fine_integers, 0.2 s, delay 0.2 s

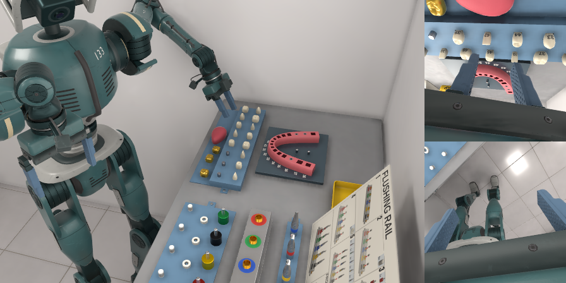R 358 -213 370, 0 0 -100, 0 -100 0, 110. L 217 468 115, 47 10 -88, -19 98 1, 45. Base. Camera 997 -460 923, -54 58 -62, 74 67 -3
35766,-21290,37018,-31409,5,0,11000,21714,46843,11499,-2513,26288,730,4478,0,0,0

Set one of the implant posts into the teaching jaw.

35817,-21260,37043,-31411,-3,2,11000,26686,40371,8716,-3153,29222,304,2578,6,-2,0
